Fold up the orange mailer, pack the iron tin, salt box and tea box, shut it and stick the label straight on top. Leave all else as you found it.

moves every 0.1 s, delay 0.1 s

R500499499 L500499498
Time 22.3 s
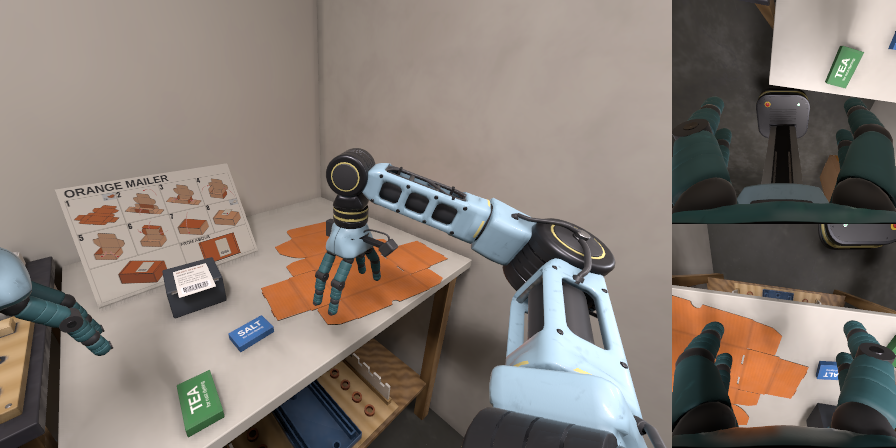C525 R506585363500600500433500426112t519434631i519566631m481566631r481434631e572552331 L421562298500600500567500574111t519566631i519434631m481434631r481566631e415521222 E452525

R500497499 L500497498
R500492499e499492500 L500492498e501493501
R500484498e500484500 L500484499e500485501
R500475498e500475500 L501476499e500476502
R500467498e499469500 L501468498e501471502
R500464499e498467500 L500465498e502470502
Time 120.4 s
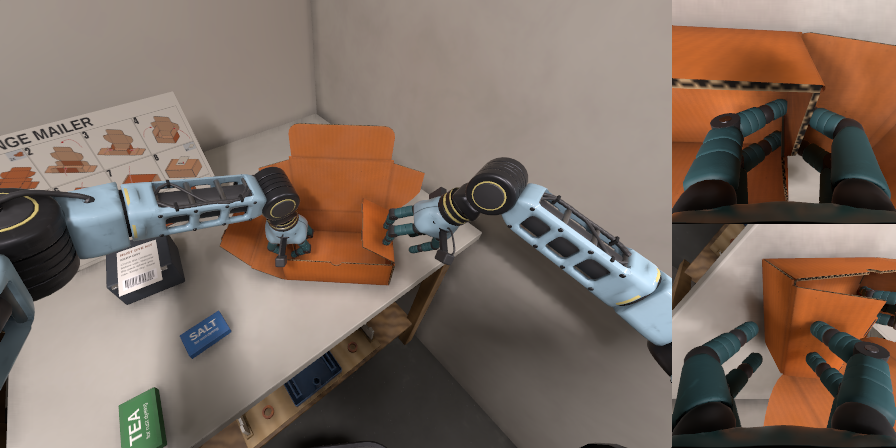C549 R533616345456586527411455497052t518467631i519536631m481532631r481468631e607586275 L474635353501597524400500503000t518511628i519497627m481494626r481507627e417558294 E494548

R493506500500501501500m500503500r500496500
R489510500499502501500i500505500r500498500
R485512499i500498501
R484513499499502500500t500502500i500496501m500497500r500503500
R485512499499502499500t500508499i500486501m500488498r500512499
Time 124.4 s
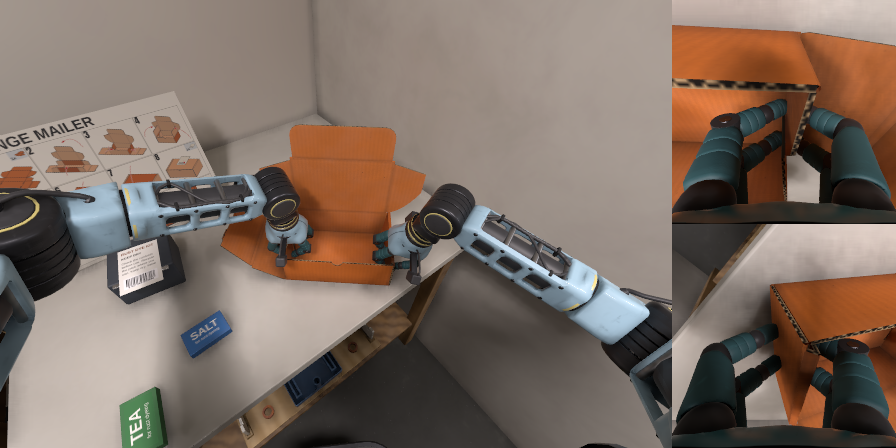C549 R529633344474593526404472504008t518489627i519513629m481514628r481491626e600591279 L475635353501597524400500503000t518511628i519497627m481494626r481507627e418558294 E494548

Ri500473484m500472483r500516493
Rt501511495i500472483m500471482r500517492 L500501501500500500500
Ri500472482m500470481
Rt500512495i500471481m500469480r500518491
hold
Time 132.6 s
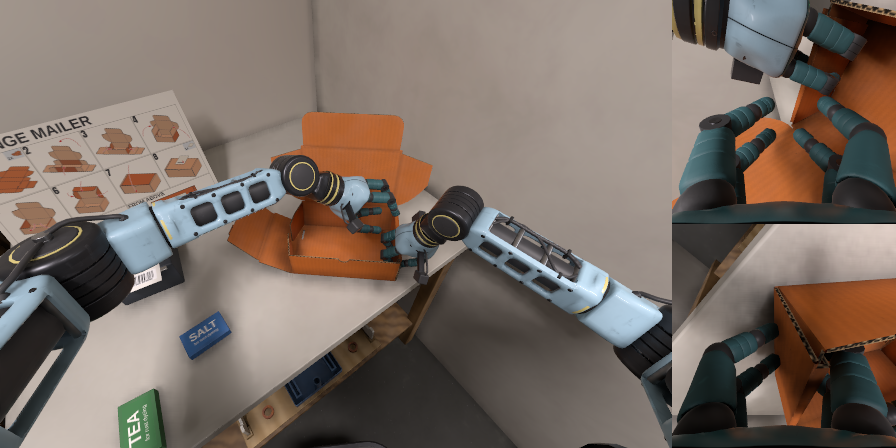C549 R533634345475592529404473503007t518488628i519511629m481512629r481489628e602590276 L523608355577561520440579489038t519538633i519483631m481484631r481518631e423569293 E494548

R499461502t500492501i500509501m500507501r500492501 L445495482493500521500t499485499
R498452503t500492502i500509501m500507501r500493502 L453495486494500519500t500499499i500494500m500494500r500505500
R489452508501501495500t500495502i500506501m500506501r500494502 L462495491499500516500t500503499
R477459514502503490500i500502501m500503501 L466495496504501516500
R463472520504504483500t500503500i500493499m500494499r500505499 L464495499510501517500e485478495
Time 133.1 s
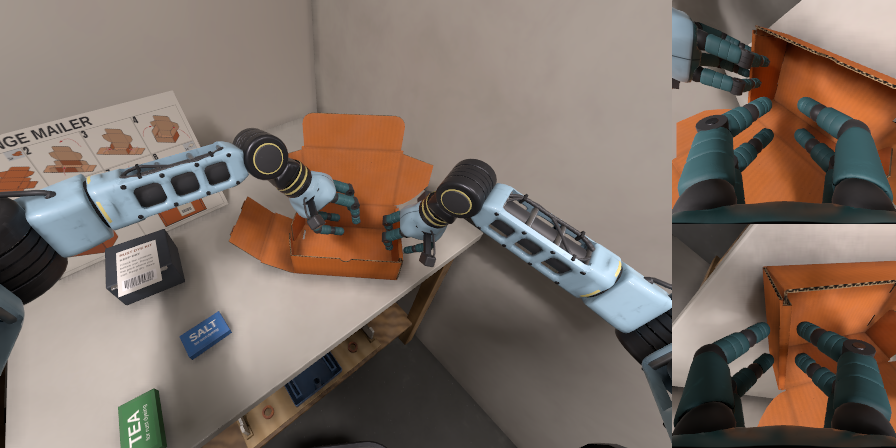C549 R533620347476592530404473503026t518479630i519521630m481520630r481480630e602587280 L502607349558580515421559483026t519522631i519479631m481480631r481520631e412558291 E494548

R455485523504505480500t500508497i500486496m500486496r500513496 L460494502515502519500e485475493
R457507521500504481500t500508498i500486496r500513496 L456493503517502520500
R466527516494503485500t500508498i500489496m500489496r500512496 L455492503518502521500m500499500r500501500
R480544511488502491500t500496503i500509504m500509504r500491504 L450493503518503520500
R491551506484501496500 L444495504518504519500
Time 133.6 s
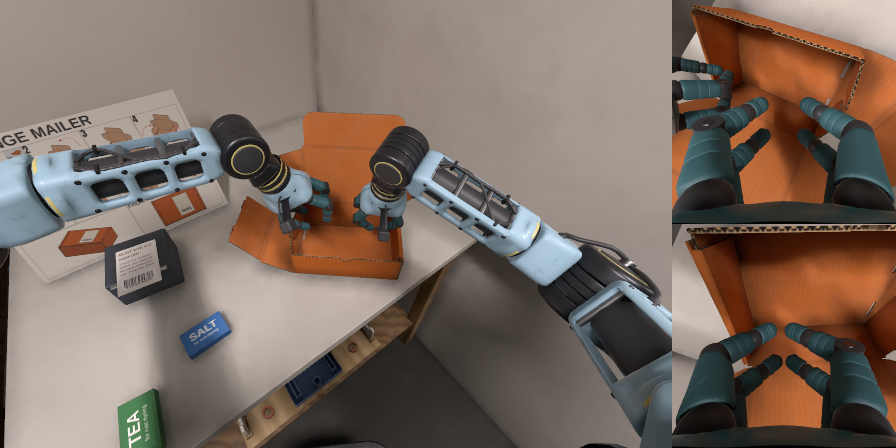C549 R519616355498595531400496508004t518487628i519507627m481508626r481492627e581584296 L487604350537588530409541494029t519523631i519477631m481478631r481523631e406549287 E494548

R497549503484500500500i500511504r500489504 L436499505515505513500e466494474
R499541501487500501500r500495501 L431503506512506507500e461500467
R500531500492500501500 L428506506509507502500
R500522499m500501500 L426508506507508500500
R500516499i500501500 L426508506507508500500
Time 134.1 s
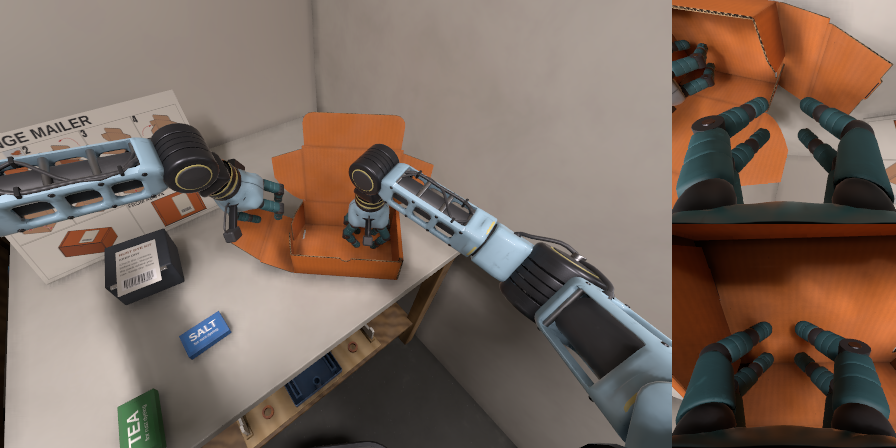C549 R517634357501599512400500509021t518481632i519519631m481519631r481481631e571587298 L462604353526585545404525507029t519523631i519477631m481477631r481523631e392547276 E494548

R501513499 L428508506506508500500
R501509499 L436506505506507500500
L447506505505505500500e485506475
R501509499t501499500i500501500 L465504504
L482502503502502500500
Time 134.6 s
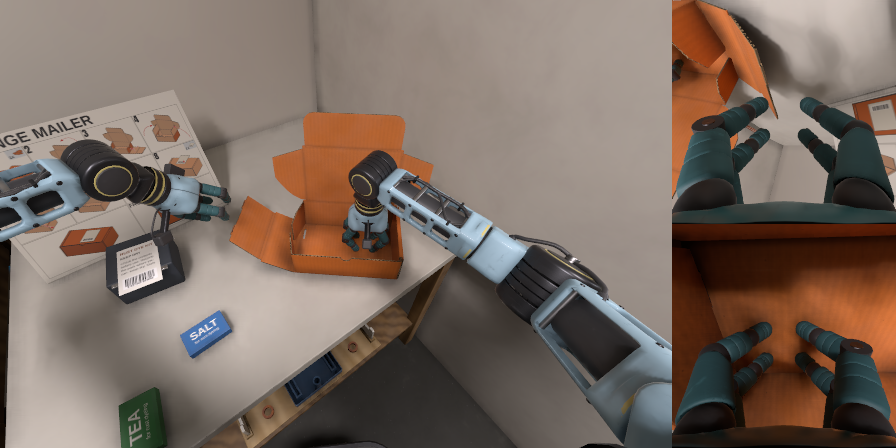C549 R517637358501599511400500509022t518481631i519519631m481520631r481480631e571588298 L435607356531581549405525519029t519523631i519477631m481477631r481523631e381552263 E494548

Rt501499500
hold
hold
Rt500498501m500498500r500502500
Rt500503500i500496499m500493498r500507498 L501510499497499501500
Rt500506499i500490498m500487496r500513496 L501528498492499501500
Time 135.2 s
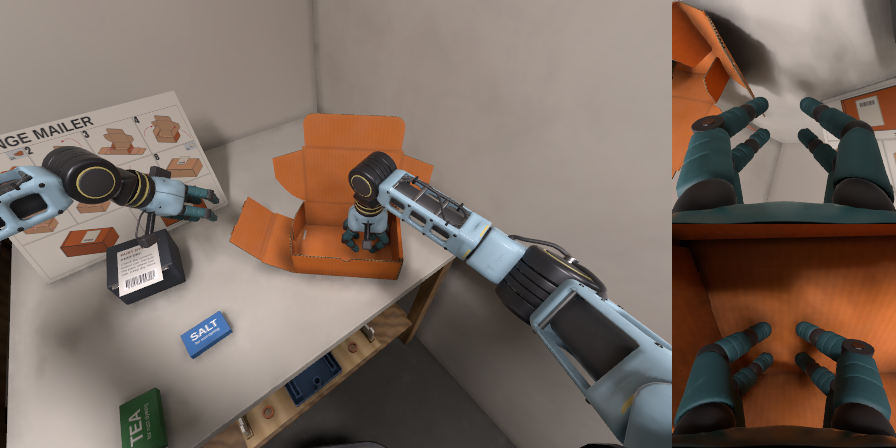C549 R517637358501599510400500509022t518481630i519519630m481519631r481481631e570588298 L430608357532580550406525522029t519523631i519477631m481477631r481523631e380552261 E494548

Rt500508498i500487496m500487495r500513495 L501547498487499501500
Ri500491497m500493497r500507497 L501559499484499502500
Rt501503500i500498500m500501500r500499500 L506555500485499502500
Rt501493503i500511504m500512504r500488504 L514539499489499501500e517509523
Rt500491504m500512504r500488504 L526523498492500501500e517504522
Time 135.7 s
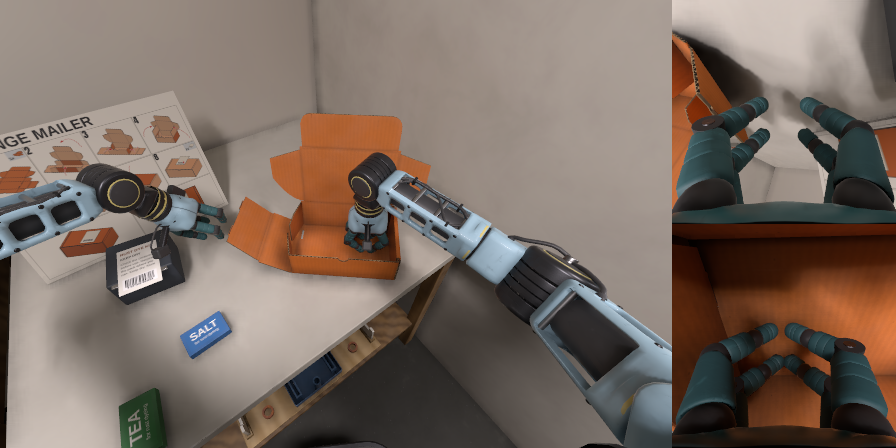C549 R517638358502599510400501509005t518487628i519509627m481508627r481492627e570588298 L430624356531588537405526517029t519523631i519477631m481477631r481523631e384557267 E494548

Rt500490505i500513505 L538513496493500501500e518500522
Rt500490504i500513504 L546510496493500501500e521501524
Rt500489504i500513503 L551509497493500501500e524502525
Ri500513503 L547499497494500499500t500501500i500499500m500499500e520500520
Rt500488504i500513503 L538483497496501496500e512495512
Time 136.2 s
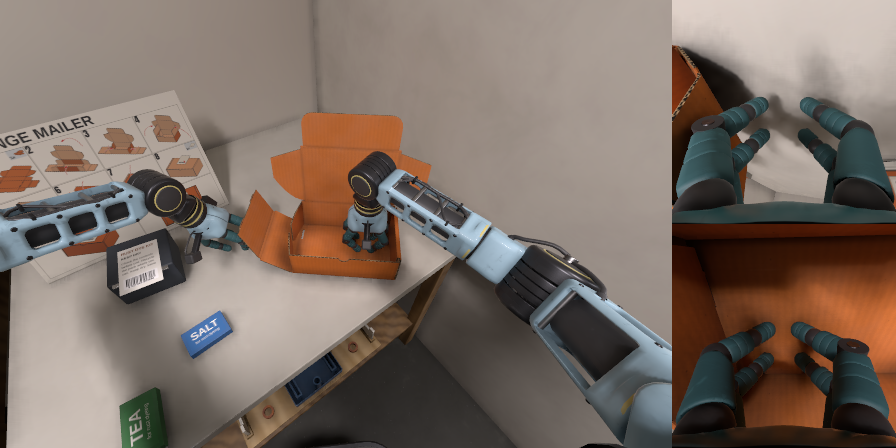C549 R517637358501599510400501509014t518484630i519515630m481519631r481481631e570588298 L444632355530591528405527513029t519523631i519477631m481477631r481523631e392558276 E494548

Rt500487504i500513503 L532469497498501494500t500501500m500498500r500501500
L532464497499502492500i500499500
Rt500486503i500511503 L537466497499502492500t500501500i500499500m500498501
Ri500510503 L543473497499502491500r500501500
Rt501486503 L544480497499502492500i500499500m500499500
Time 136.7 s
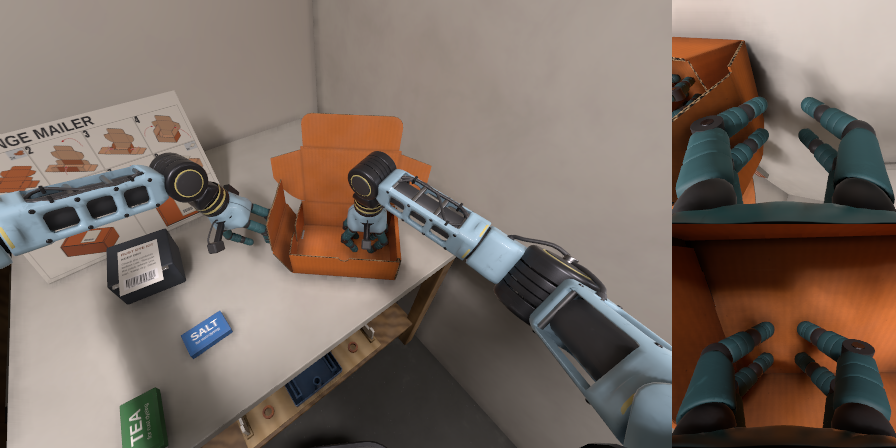C549 R517637358501599510400500509021t518483631i519521631m481519631r481481631e570588298 L458622354537590524407535514031t519524631i519476631m481475631r481524631e395555280 E494548

L541487497499501493500
Rt500487503 L531492498499501495500t500502500i500496500m500499500r500502500
L520496498i500495500m500499500
Ri500508502 L512500499500500497500t500504500i500487501m500496500r500504500
Rt500491502i500507502 L508502499i500484502e503499503
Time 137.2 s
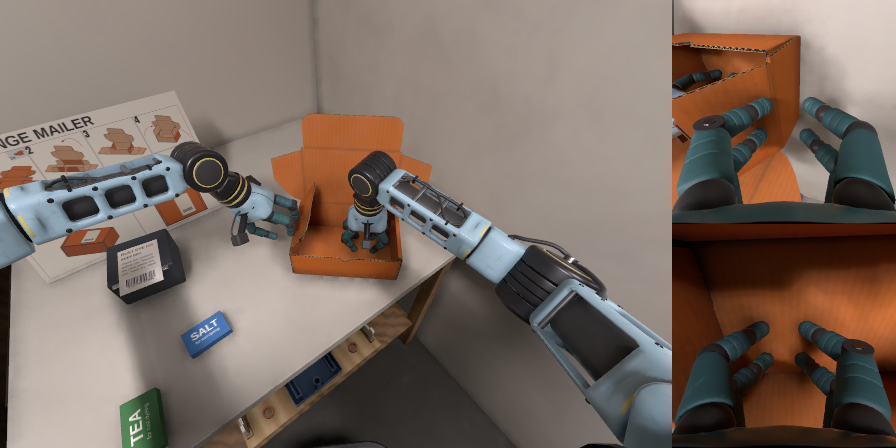C549 R517637358501600510400500509028t519477632i519522632m481519631r481481631e570588299 L472616353545587522411542515028t519526631i519482629m481474631r481526631e399556283 E494548

Rt500493501i500506502 L507502500t500505500i500480502m500495500r500505500
Rt500495501i500505502 L506502500500500499500i500479502
Rt500496501 L506502500499500498500t500505500i500476502m500495500r500506500
Rt500498501i500505502 L506503500i500478501
Rt501499501i500504501 L505504500499499499500t500505500i500481500m500495500r500505500
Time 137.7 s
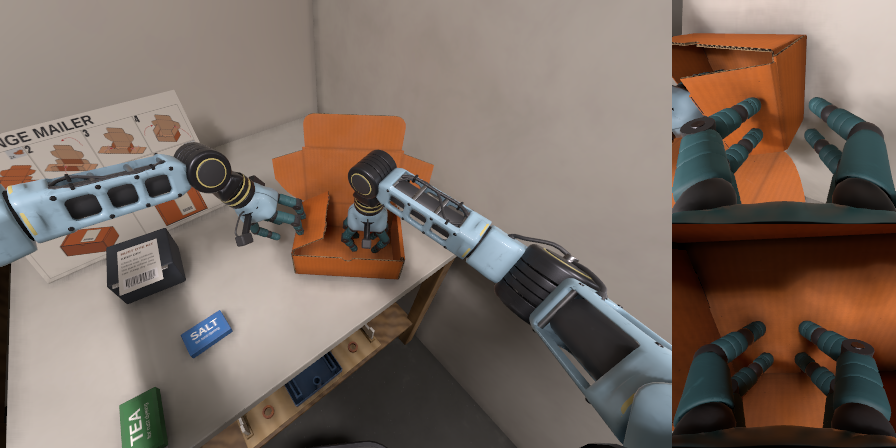C549 R517637358501600510400500509031t518475632i519522632m481519631r481481631e570588299 L474616352547585522412545515049t519532631i519467630m481469631r481531631e399555284 E494548

Rt501499501i500503501 L506505499i500487499m500496500
Rt501500500 L508507498499498499500i500493499r500503500
Rt500501500i500501501 L512511497i500499500
R502510499501500500500 L515513497499498500500t500499500i500510501r500501500
Rt500502500i500500501 L515512498t500495499i500509501m500507499r500492499
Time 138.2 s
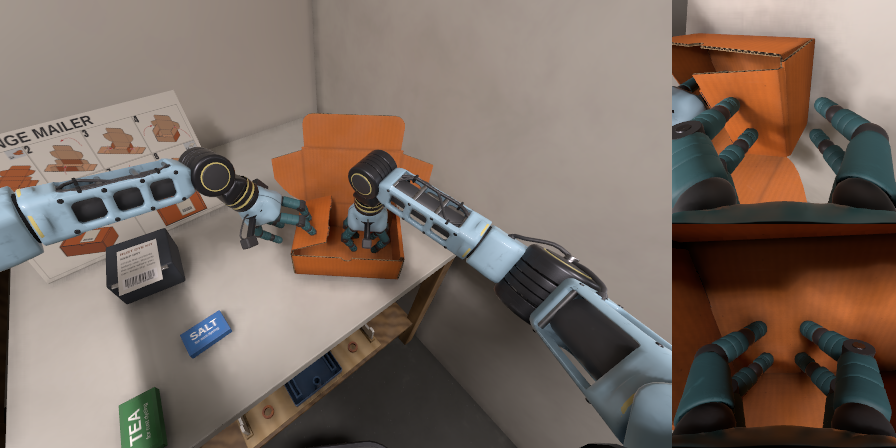C549 R517637358501600510400500509031t519476632i519523632m481519631r481481631e570588299 L476618352549585521413547513070t519537631i519450630m481464631r481536631e400556284 E494548

Rt500503500i500499500 L513510498499498503500t500488498i500520500m500519496r500481496
Rt500504500i500498500 L511509498499498506500t500479495i500532495m500532491r500468491
Ri500497500 L509510498500498511500t500502501i500508500m500496501r500504501
Rt500505500i500496500 L509512498500498515500t500509502r500513502
Ri500496500 L510515497500498517500t500509502i500498501m500483504r500514503
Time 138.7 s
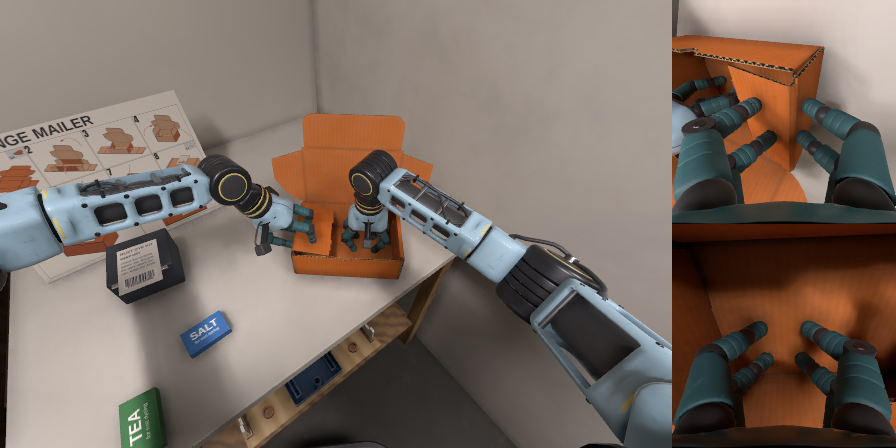C549 R517637358501600510400500509031t519477632i519523632m481519631r481481631e571588299 L480622351544587522410543510036t519525629i519472630m481484627r481521629e404556287 E494548

Rt500506499i500495500 L506514499500498515500t500503501i500499501m500493501
Rt500506499i500494500 L501512499500499512500t500496500i500506500m500508499r500493500
Rt500507499i500492499 L498510500500499509500t500492499i500509499m500512498r500487498
Ri500492499 L498508500501499507500
Ri500492499 L499506500501500505500t500494499i500508499m500508499r500491499
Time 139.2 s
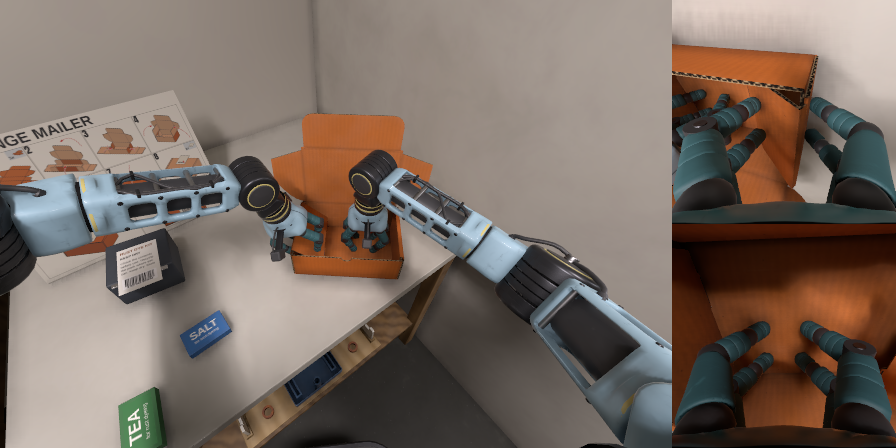C549 R517637358501600510400500509027t519480631i519523632m481519631r481481631e570588299 L482627350527594522404525508043t519530631i519471631m481475630r481528631e411554291 E494548

Rt500505499i500491499 L500505499500500503500t500495499i500509498m500506499r500493499
L499506499t500495499i500509498m500506499r500492499
Ri500490499 L499506500t500495499i500508498m500506498r500491498
L499507500500500499500t500492499i500511497m500510497r500488497
Rt501501500i500491499 L499507500500500498500t500492499i500511497m500511497r500487497
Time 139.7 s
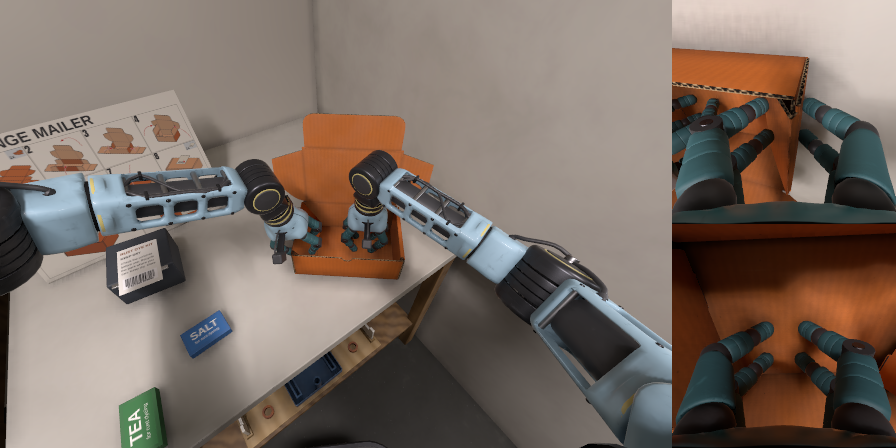C549 R517637358500600510400499509022t519483631i519521631m481519631r481481631e571588298 L481629350522595523403521508028t519524630i519479630m481483629r481522630e413554291 E494548

Ri500491499 L499507500t500492499i500510498m500511497r500487497
Rt501500500i500491499 L499507500500500498500t500492498i500509497m500511496r500488496
Rt500499500 L499508500499500498500i500510497m500513495r500488496
L499509500499500497500t500493498i500511496m500515494r500488496e498503499
Rt500498500 L499509500i500512495m500516493
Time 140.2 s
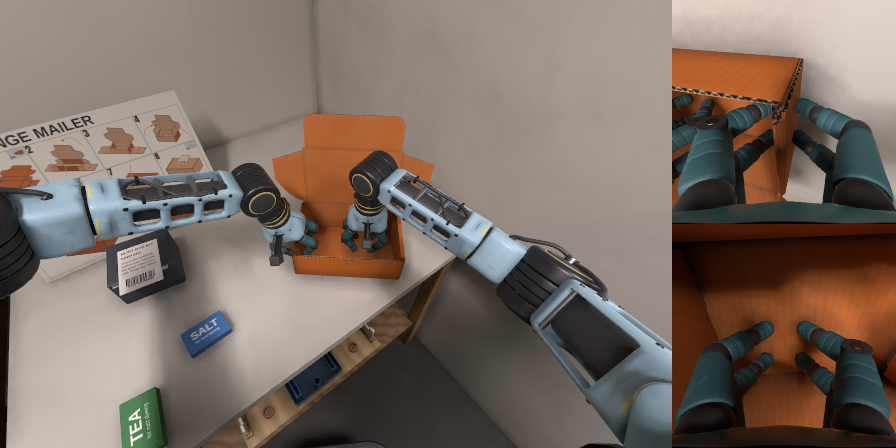C549 R516637358500599510400499509021t519483630i519520631m481519631r481481631e571588299 L480630350524594523403523508016t519517629i519485629m481486629r481515628e411555291 E494548

L499509500499501497500t500494498i500512495m500517492r500489497
Rt500498501 L499509500t500494498i500513494m500518491r500489496
Rt499497501 L499509500499500497500t500494498i500513494m500519490r500489496
L499509500i500514494m500520490r500488497
Rt499496501 Lt500494499i500514494m500521490r500489497
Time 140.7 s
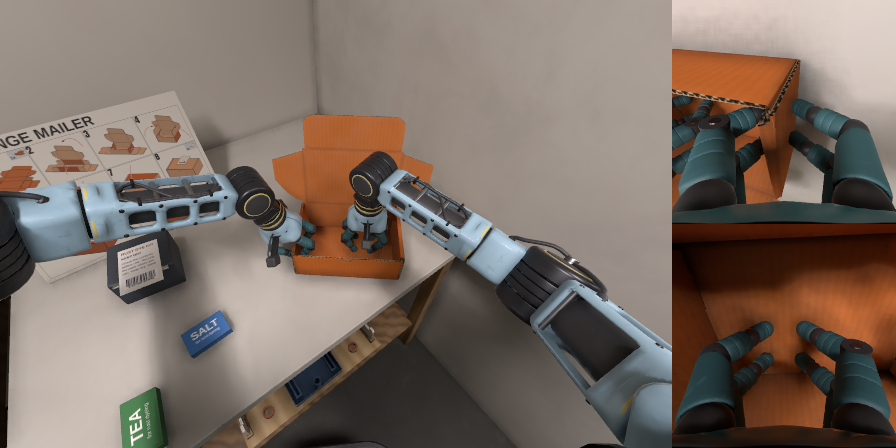C549 R516637358499599510400498509021t519483630i519520631m481519631r481481631e570588299 L479632351527594523404526508009t519513627i519488628m481488628r481511626e410555291 E494548

L500509499i500515493m500522488r500489496
Rt500496502 Lt500494498i500515492m500523487r500488495
Rt500495502 L501509500t500492497i500517491m500521489r500484492
Ri500494499 Li500517491m500522489r500483492
Lt500492497i500518491m500522488r500483492
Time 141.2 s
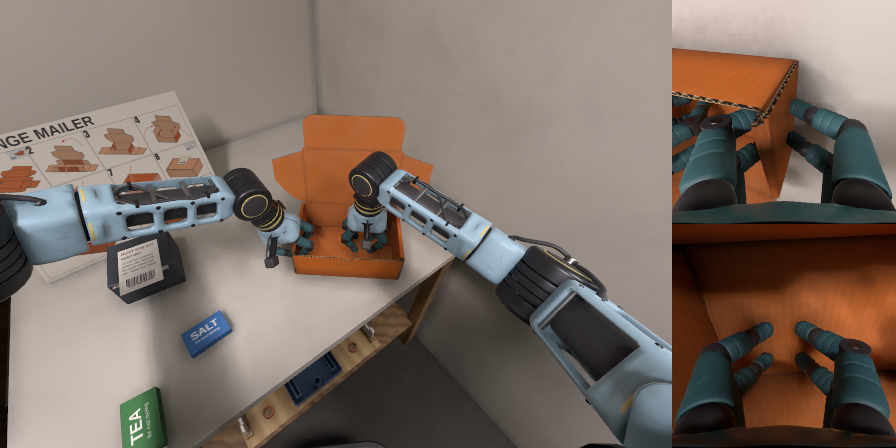C549 R516637358500599510400499509020t518482631i519518631m481519631r481481631e570588299 L478632351528593523404527508004t518511626i519490627m481489628r481508626e409556290 E494548

Rt500494502 L502508499i500519489m500523487r500482491
Ri500495499 Lt500491496i500520489m500525486
Rt501493502 Lt500490496i500521488r500481490
Ri500496500 Li500522487m500526484r500480489
R501501501500500500500t501492502i500498500 Lt500489495m500527483r500479488
Li500523486m500528483r500478488
Rt500492502i500499500
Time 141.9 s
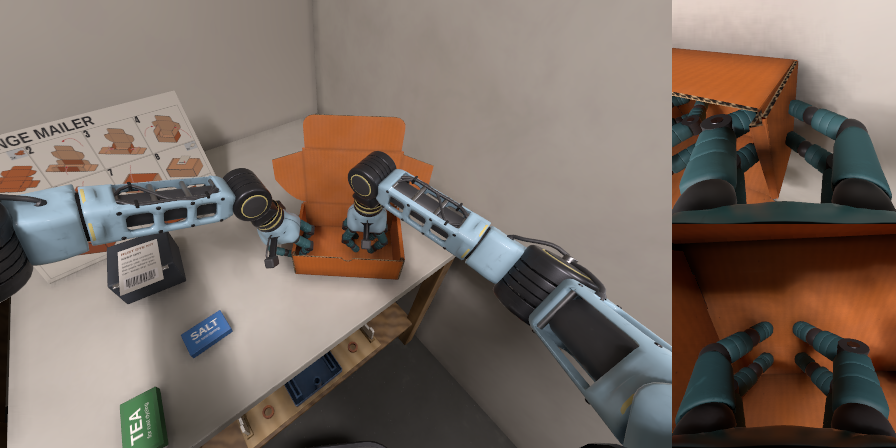C549 R516637358501600510400500509018t519481631i519516631m481519631r481481631e570588299 L478632351528593523404527508003t518510626i519491627m481489628r481508625e409556290 E494548

Rt500493502i500503500
Ri500504501
R501500500500500500500
Rt500496501
Rt500497501
Rt499499500i500501500
Rt499501500
hold
Rt500502499
Rt500503499
Rt500502499i500502500m500502500r500498500
L502508499500500499500t500494498i500516491m500521489r500485493
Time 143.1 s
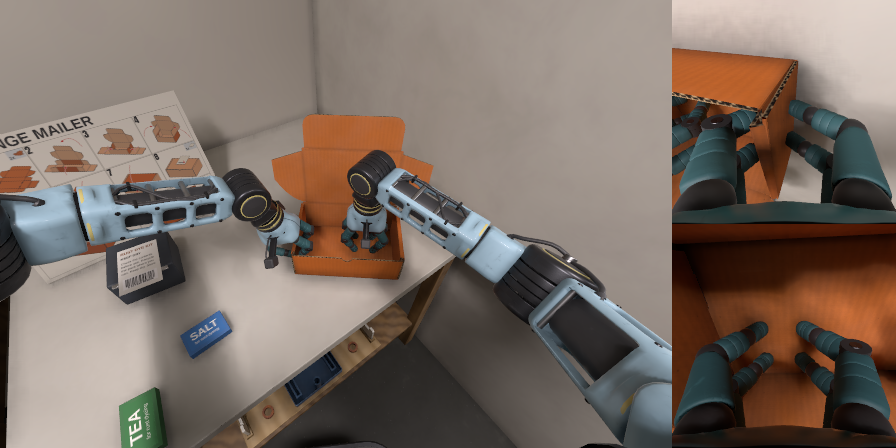C549 R516637358501600510400500509025t518478632i519519631m481519631r481481631e570588299 L478632350528593523404527508003t518510626i519491627m481489628r481508625e409556290 E494548

R501499500t500499500i500503500m500503500r500497500 L502508499502501499500t500498500i500511495m500516493r500490497
R502495500501500500500 L502509499504501499500t500500501i500507497m500512495r500493499
R504489499 L502509499504500499500t500501501i500505498m500510496r500495499
R504475499 L502509499503500500500t500501501i500503499m500509497r500497500
R504461498 Lt500502501i500502499m500507497r500498500
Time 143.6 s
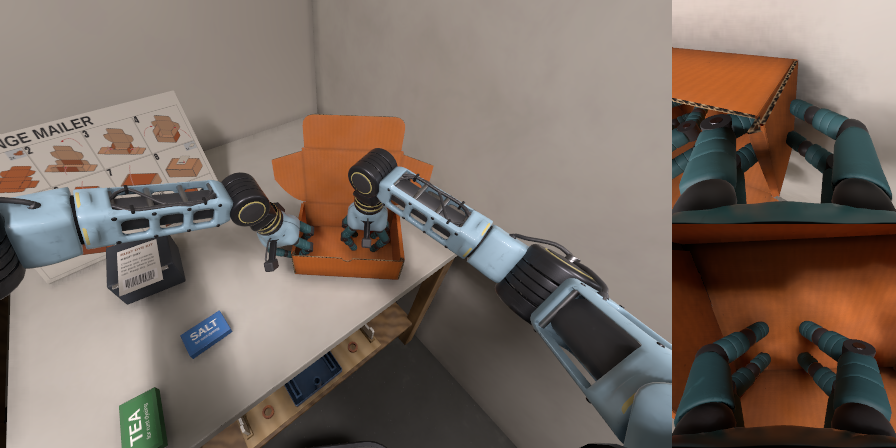C549 R517635357501599510400500509028t518478631i519522631m481522631r481478631e570587299 L478633350529592527404527509006t518512627i519490627m481489628r481509626e408556289 E494548

R503449498 Li500501500m500506498r500498500
R502444497t500504500i500496500m500496500r500504500 Lm500505499
R499445497500500503500t500506500i500494500m500495500r500510500 Li500499500m500504499
R496450498501501507500t500506500m500495500r500505500 Lr500498500
R491464499502502514500t500506500i500494500m500495500r500505500 Lm500504499
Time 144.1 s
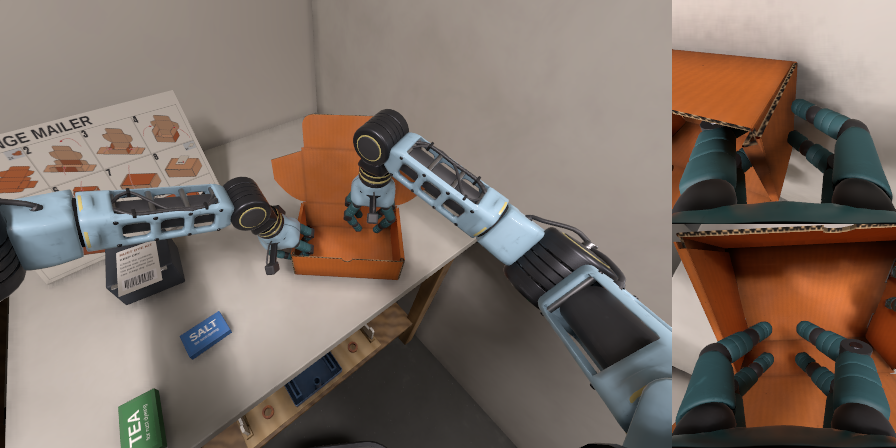C549 R517615356499599511400498509020t518482631i519519631m481519631r481483631e572582300 L478634350528592528404527509009t518514628i519489627m481489628r481511627e408556289 E494548

R487478500503502519500i500494500m500495500r500504500 Lt500501500m500503499
R485490500504503522500t500502499i500497499m500498499r500503499
R484496501504503524500t500505498i500492497m500492497r500508497
R484499501504504525500t500501500i500499500m500498500r500501500 Lt500501501m500504498r500498500
R483500501504503525500m500499501
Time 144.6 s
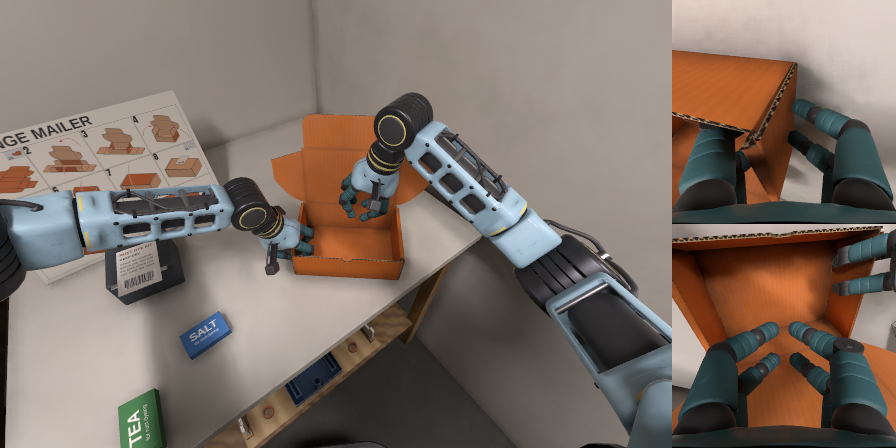C549 R511608357474595516405472512006t518489630i519511630m481512630r481489630e575583299 L478634350528592527404527509010t518515628i519489627m481488628r481511627e408556288 E494548

R483500501504504525500
R483500501504503525500
R483500501505504525500 Lm500504499
R487500501504503519500
R492500500503502512500
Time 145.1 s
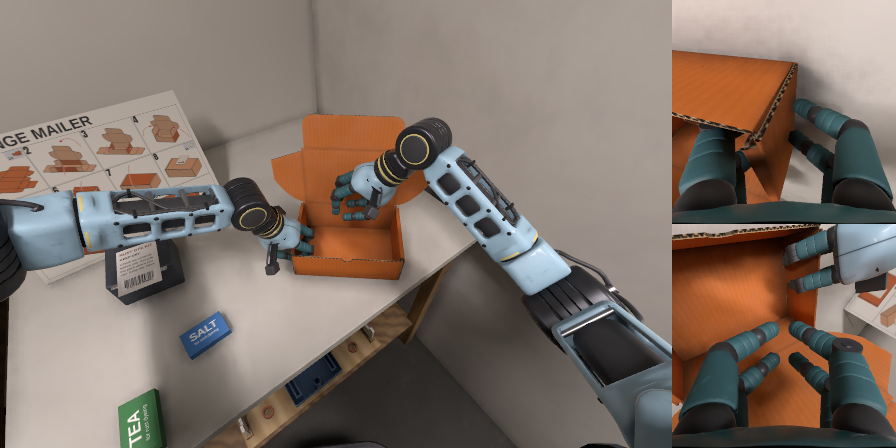C549 R503607358445580523420441514008t518488631i519512631m481513631r481488631e579592292 L478634350528592527404527509011t518516629i519489627m481489628r481512628e408556288 E494548

hold
R499500499
hold
hold
R500499499 L500499499
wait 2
Lt500495500i500504500m500508498r500493499
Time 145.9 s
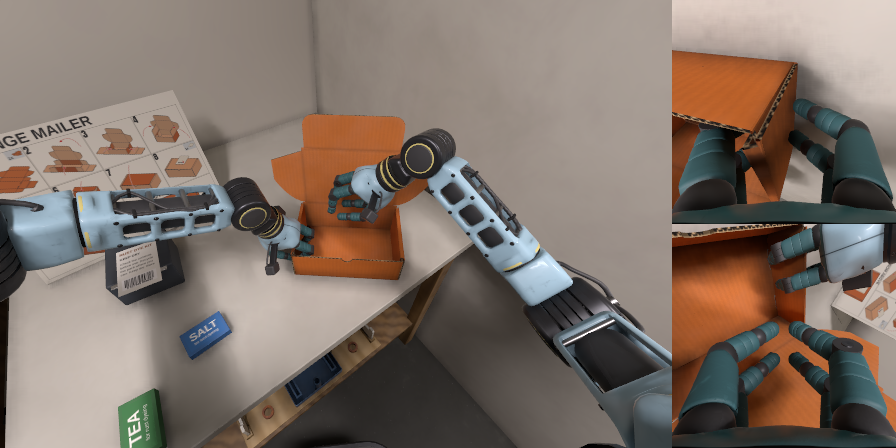C549 R502607358440576525425436514008t518488631i519512631m481513631r481488631e580595289 L478634350528592527404527509011t518516629i519489627m481489628r481512628e408556288 E494548

L500500499
Lt500497499i500502500m500506498r500495499
Lt500500499m500505498r500497499
R498500499501501503500 Lt500498499i500503499m500507497r500495498
R495501500501501508500 L501501499i500504498m500509496r500494497
R491501500502502513500 Li500504499m500508497
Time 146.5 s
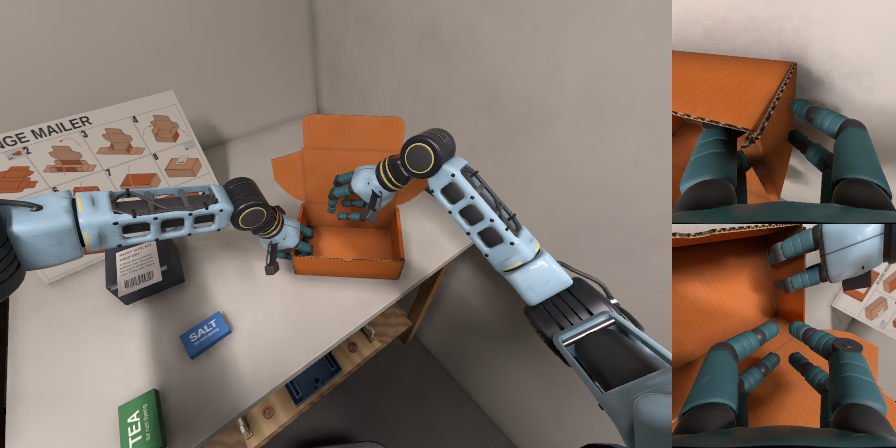C549 R502607358439575525425435514008t518488631i519512631m481513631r481488631e580595289 L478634350529592527404527509008t518514629i519490628m481489629r481511629e407556288 E494548

R489501500503503516500 L501502499
R486502500503503519500
R481502501504503521500
R474503505504503520500
R466505509503503517500
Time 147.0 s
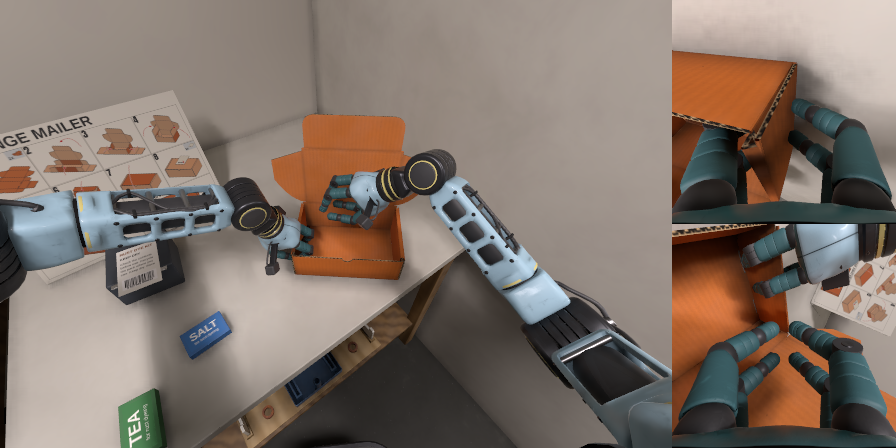C549 R497608358426560529441421514008t518488631i519512631m481513631r481488631e579601284 L478634350529592527404527509007t518514629i519491628m481490629r481511628e408556289 E494548

R460507513502502511500
R455507516
R457507516
R462506514 Lr500494498
R472507510
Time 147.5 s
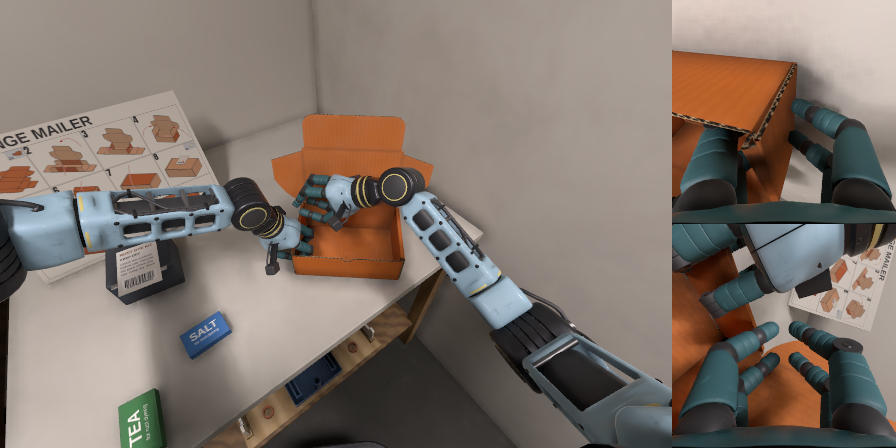C549 R481610364418548532454412513008t518488631i519512631m481513631r481488631e568604285 L478634350529592527404527509007t518514629i519491628m481490629r481511628e408556289 E494548

R484511505
R493515502
R499518500 Lm500508497
R501519499
R501520498
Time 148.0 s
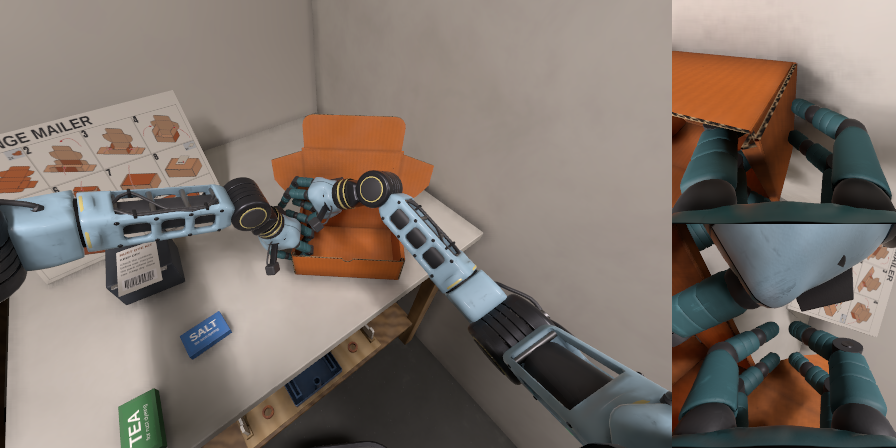C549 R474615367418547532454412513008t518488631i519512631m481513631r481488631e562603287 L478634350529592527404527509007t518514629i519491628m481490629r481511628e408556289 E494548

R501520499t500495501 L501502499500500499500
R500518499t501491503 Li500503498
Rt501486505r500496502 Lr500493498
Rt501482506r500494502 Li500504498
Rt500480507r500492503
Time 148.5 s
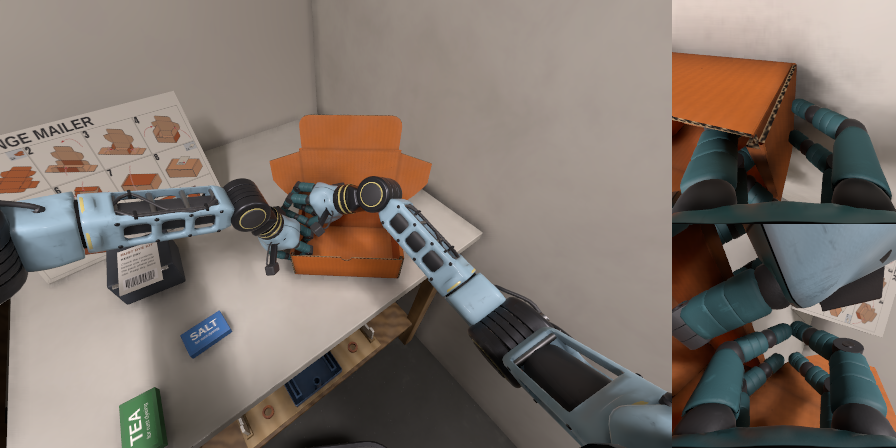C549 R475617367418548533454412513000t519500626i519513631m481513631r481493629e562603287 L478635351529592528404527509007t518514629i519491628m481490629r481512628e408557290 E494548

Rt500477507r500491503
Rt500475508r500490504
R498512499501500501500t500473507r500490503
R498511499t500472507r500490503 Lt501496499i500507497m500511495r500491497
R498499499t501471506 Lt501490496i500515492m500519489r500482492
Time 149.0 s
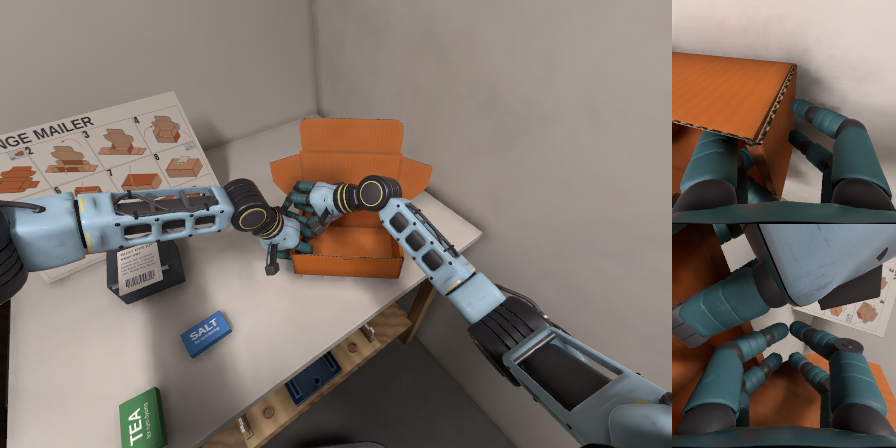C549 R475617368419548533454412513000t518496628i519513631m481513631r481490630e562603288 L478635351529592528404527509007t518514629i519491628m481490629r481511628e407557290 E494548

R500487498t501471506r500491503 Lt500488495i500518490m500522487r500479490
R508479494t501472505r500493502 Lm500523487
R519477489t500478502r500499500 Lm500523486
R531482487501497498500t500488501r500505499 Li500518489
R538488487500495495500t500495500r500506498
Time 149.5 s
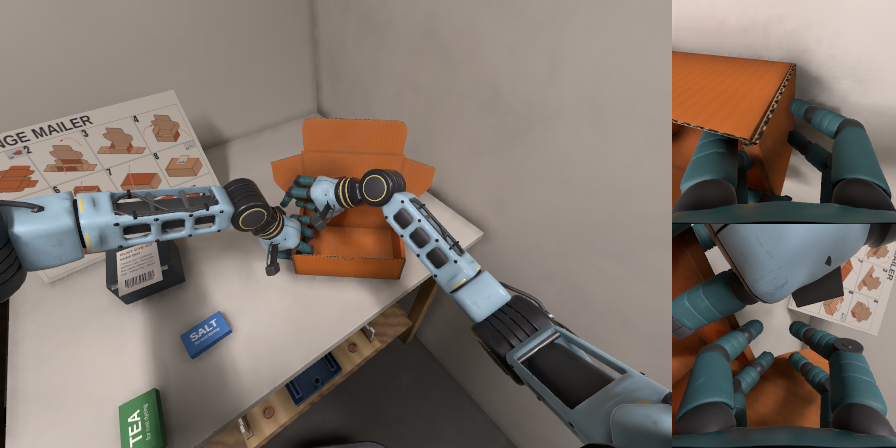C549 R477612365419548533454412513028t519469635i519513631m481513631r481481633e565603286 L478634350529592528404528509005t518512628i519491628m481490629r481510628e408556288 E494548

R548494487500492491500t500515498
R557497486499489487500t500520497r500503499 L500500499
R564498484499488485500t500519497
R567499483498487484500
R568499482498487484500 Lt500495498i500511494m500516491r500488495
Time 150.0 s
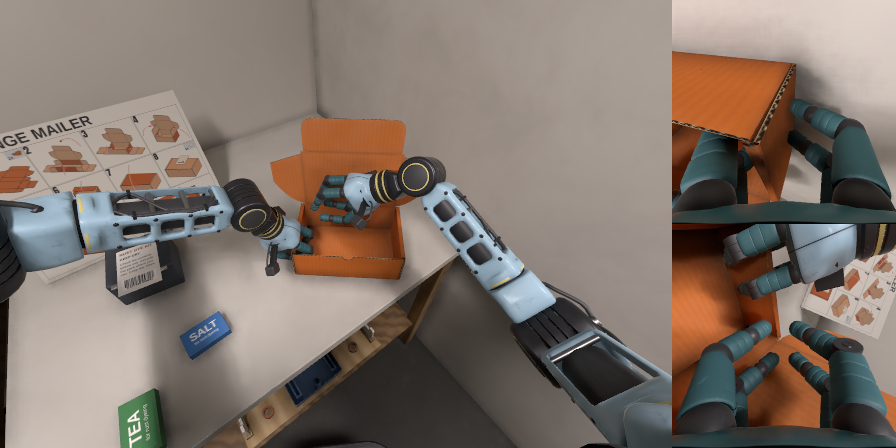C549 R495609360422557525443419508013t519483632i519513631m481513631r481487631e578601285 L478634350529592528404528509004t518512628i519491628m481490629r481510628e407556288 E494548

R567500483498487484500 Lt500496499
R564504485496488487500 Lr500489495
R559509488494491490500
R548513492492494494500
R536515495492497496500
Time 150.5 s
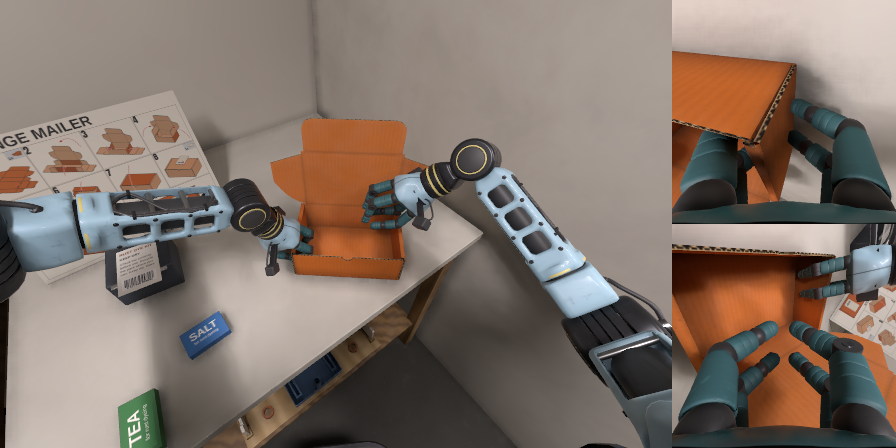C549 R521611354431572511428431501010t519487631i519513631m481513631r481488631e591595283 L478634350529592528404528509006t518513629i519491628m481490629r481510628e407557288 E494548

R522518497494498498500
R511520498
R504521499
R501521499 Lt500494498i500512494m500518491r500487495
R500518499 Lt500495498i500511494m500516491r500488495
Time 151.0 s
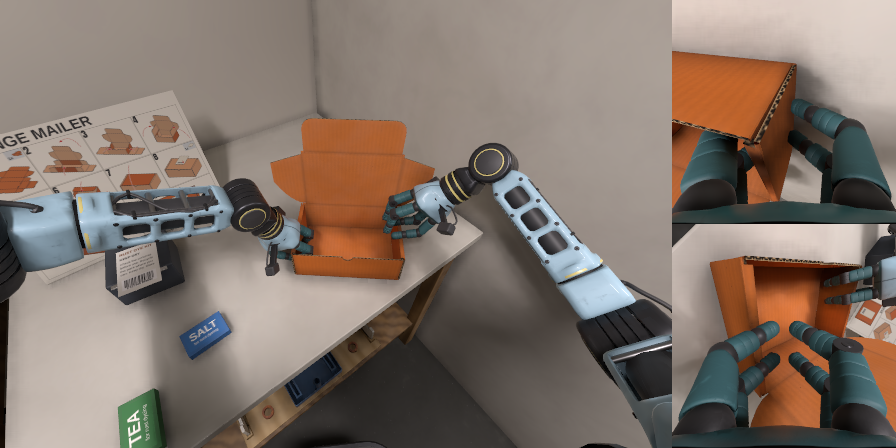C549 R530617353433574504426433504007t519490630i519513631m481513631r481490630e594594281 L478634350529592528404527509006t518513629i519491628m481490629r481511628e407557288 E494548

Rt499493503r500494503 Lt500493498i500514493m500519490r500485494
Rt499489504r500490504 Lt500491497i500516491m500521488r500483492
R497507499t499486505r500487505 Lt500489495i500518489m500524485r500480490
R497488499t499484506r500484506
R498470499t499477506i500504500m500505500r500477506 L500500499
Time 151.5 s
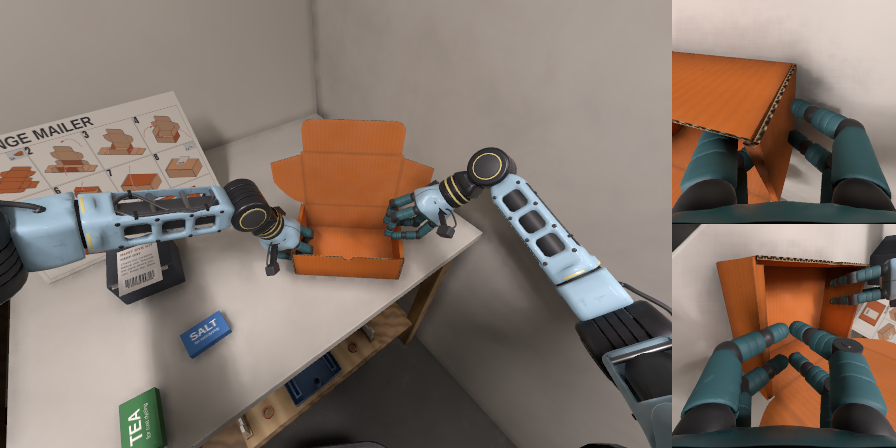C549 R531619354434575504425433504000t519497627i519513631m481513631r481497627e594594282 L478635350529592528404527509005t518513629i519491628m481490629r481510628e408557289 E494548

R500468496501500497500t500468503i500513500m500513500r500468503 L498499494500498500500t501491496
R503474492504500494500t500475500r500478500 L494497487500496500500r500481491
R505486488506500489500t501496499r500495499 L491497478500493500500
R506492485508500486500t500508499r500505499 L488497472500491499500
R507495485509500484500t500510499r500507499 L488499469500490499500t500493498i500514492m500520488r500484493
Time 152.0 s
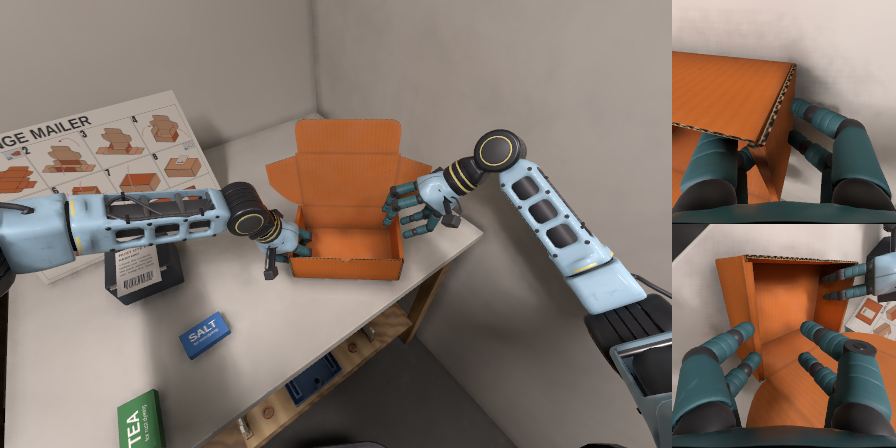C549 R531611351438578506422438502044t518464632i519524631m481524631r481467632e596591281 L477634347528592529404527506004t519513628i519492627m481490629r481510628e405555287 E494548

R508496486510500483500 L487500468500490499500t500496499i500510495m500516491r500488495
R508496487511500483500 L488500468500489500500
R508496489511500483500 L488499468500489500500t500493497i500512493m500519489r500485493e484495488
R507496490512500483500r500501500 L488499468500489500500t500491497i500515492m500521488r500482492
R507497492512499484500 L489499468500490500500t500490496i500517490m500523486r500480490
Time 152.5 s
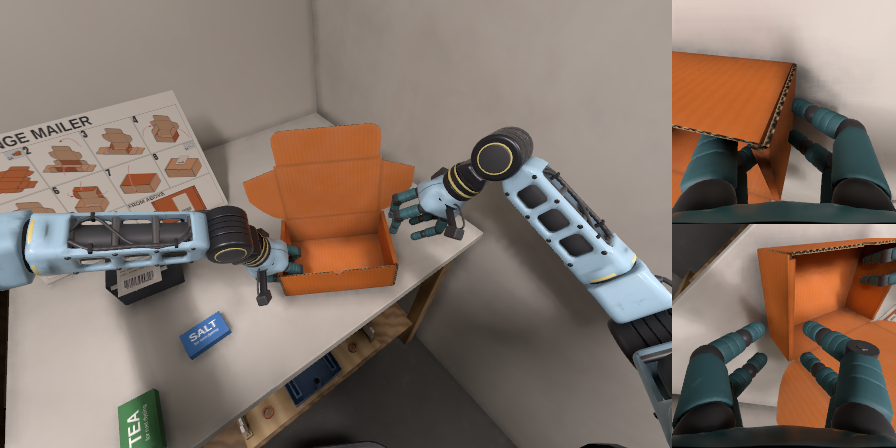C549 R535609346457589518410457495035t518474631i519526631m481525631r481474631e601588279 L472634335523592533404527492005t519513629i519492627m481490629r481511629e397554282 E494548

R507497493512499484500 L489500467499490499500
R506497494513500485500 L489500468499489500500t500493497i500514492m500520488r500483492
R505497496514500485500 L489500468499489500500t500491496i500516491m500522486r500481490
R505497497514500486500 L490500469500489500500t500493497i500514493m500520488r500484492
R504497498512500487500 L491500472500491500500t500491496i500516491m500522486r500481490
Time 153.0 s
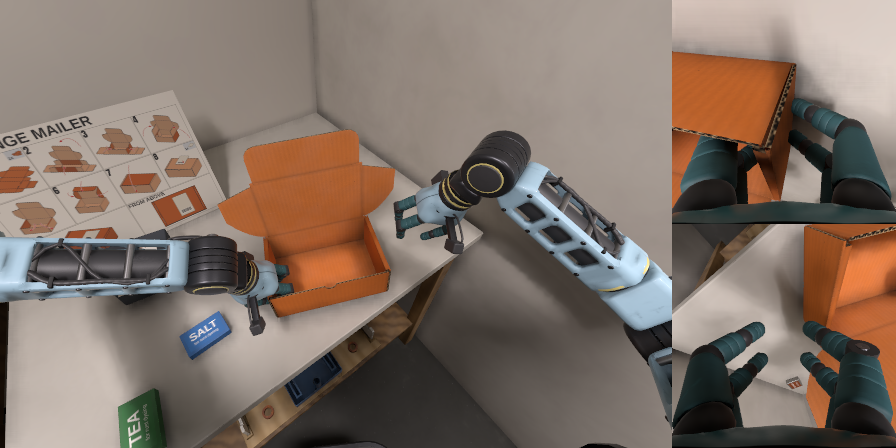C549 R538609345477591533403479489035t518474631i519526631m481525631r481474631e604586278 L467634323518592535406527478005t519513629i519492627m481490629r481511629e392554277 E494548

R503498499510500490500 L493500477500492499500t500495498i500510495m500515492r500488495
R502499499507500493500 L496499485t500498500i500503499m500505498r500496499
Lt500501500i500499500m500499500r500501500
L499499496500499500500t500503500i500497500m500497500r500503500
Lt500505500i500496500m500496500r500505500
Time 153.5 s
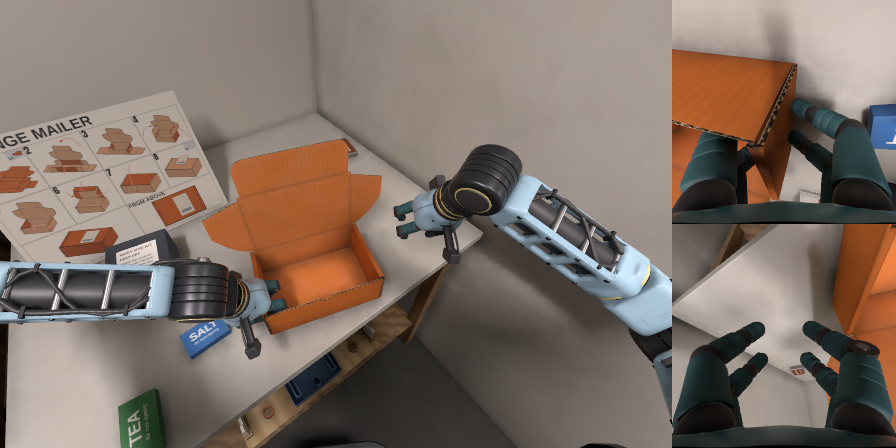C549 R540608345489588545401494487035t518474631i519526631m481525631r481474631e605585278 L465634315515592537409528469007t518514629i519490628m481488630r481511629e388556273 E494548

L500500499t500508501i500490501m500490500r500510501
Li500490503m500490501r500509502
Lt500504502i500492503
L500497499t500502501i500495502r500504501
L499483499i500497501
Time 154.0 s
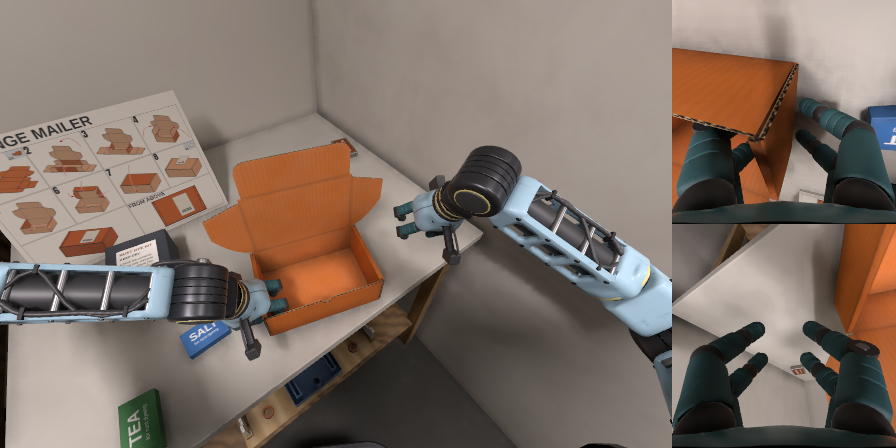C549 R540608345489588546401494487035t518474631i519526631m481525631r481474631e605585278 L465634314515592537409528469026t518522630i519480630m481478630r481521630e388556273 E494548

L499467499
L498454498e494475492
L498449496t500505500i500494500m500495500r500505500e495475491
R500499499 L499449490e494475489
L499453485
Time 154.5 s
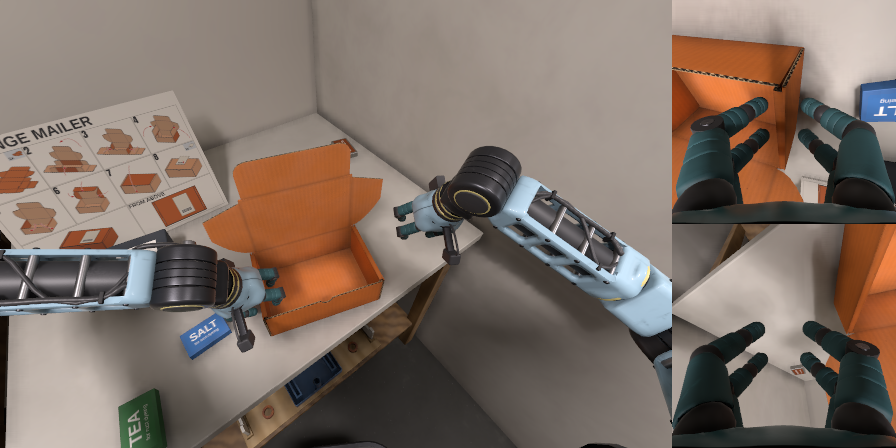C549 R540608345489588545401494487035t518474631i519526631m481525631r481474631e605585278 L464622314515592537409528469032t518525631i519476631m481476631r481524631e386550271 E494548

L500466486
L500481490
hold
hold
hold
